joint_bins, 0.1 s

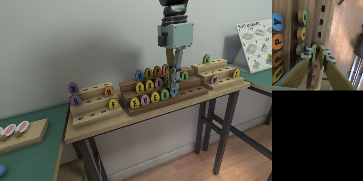R joints 5 47 97 0 36 85, 847 -72 885, 0 0 -100, -100 1 0, 10. Torso joints 143. Base. Camera 370 234 1144, 86 -24 -44, -32 -94 -11

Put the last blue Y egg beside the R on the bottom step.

128 128 128 128 127 128 0 128 128 128 128
